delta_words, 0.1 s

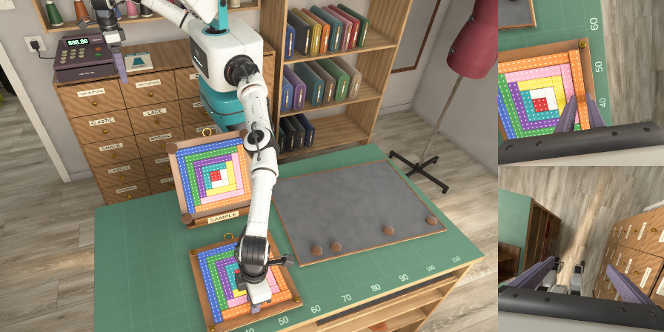R -493 596 1188, 0 100 0, -42 0 91, 128. L 10 902 421, 0 100 0, 32 0 -95, 23. Base. Camera 939, 0 68 74, 100 0 0

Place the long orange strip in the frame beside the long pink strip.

L right 0 open 15 B500500500
